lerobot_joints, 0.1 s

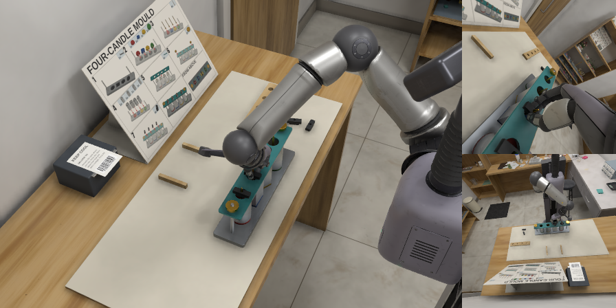R joints 134 5 46 98 -58 -90 157, 439 -48 118, 0 0 -100, -3 -100 0, 9, tips 13 29 104, 20 50 105, 6 50 104, -8 36 47. Torso joints 683. Base. Camera 123 739 1063, 30 -63 -72, -90 -43 0
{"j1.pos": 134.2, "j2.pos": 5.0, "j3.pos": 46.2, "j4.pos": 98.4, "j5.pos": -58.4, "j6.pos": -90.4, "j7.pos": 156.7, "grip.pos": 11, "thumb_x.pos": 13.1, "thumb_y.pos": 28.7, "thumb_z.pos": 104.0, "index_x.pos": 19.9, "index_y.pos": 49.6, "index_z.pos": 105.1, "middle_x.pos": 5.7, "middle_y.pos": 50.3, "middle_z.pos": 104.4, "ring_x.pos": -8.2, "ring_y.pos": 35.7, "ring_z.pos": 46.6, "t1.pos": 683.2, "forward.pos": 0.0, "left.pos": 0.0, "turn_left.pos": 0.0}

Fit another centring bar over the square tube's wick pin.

{"j1.pos": 134.2, "j2.pos": 5.0, "j3.pos": 46.1, "j4.pos": 98.4, "j5.pos": -58.5, "j6.pos": -90.2, "j7.pos": 156.6, "grip.pos": 10, "thumb_x.pos": 13.1, "thumb_y.pos": 28.5, "thumb_z.pos": 104.0, "index_x.pos": 20.0, "index_y.pos": 50.6, "index_z.pos": 105.6, "middle_x.pos": 5.8, "middle_y.pos": 51.3, "middle_z.pos": 104.9, "ring_x.pos": -8.2, "ring_y.pos": 35.8, "ring_z.pos": 46.6, "t1.pos": 683.1, "forward.pos": 0.0, "left.pos": 0.0, "turn_left.pos": 0.0}
